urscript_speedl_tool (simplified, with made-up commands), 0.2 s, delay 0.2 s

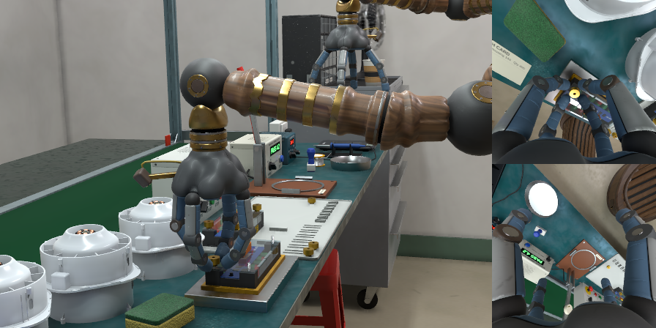R 295 151 1984, 0 100 0, -32 0 -95, 195, tips 0 -110 179, 109 0 179, 0 109 179, -109 0 179. L -63 352 1057, 1 100 0, -90 1 44, 29, tips 0 25 179, 24 0 178, 0 -24 178, -24 1 178. Base. Camera 426, -1 18 98, 100 3 0

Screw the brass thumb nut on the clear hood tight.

right: speedl(in_tool([0.000, 0.000, 0.000, 0.00, 0.00, 0.00]), a=5)
right: rq_move(0)
right: set_thumb([0.000, 0.000, 0.000])
right: set_index([0.000, 0.000, 0.000])
right: set_middle([0.000, 0.000, 0.000])
right: set_ring([0.000, 0.000, 0.000])
left: speedl(in_tool([-0.002, 0.000, -0.015, 0.01, -0.01, 0.05]), a=5)
left: rq_move(229)
left: set_thumb([0.000, -0.013, 0.000])
left: set_index([-0.013, 0.000, -0.001])
left: set_middle([0.001, 0.020, -0.001])
left: set_ring([0.019, -0.001, 0.001])
set_base([0.000, 0.000, 0.00])
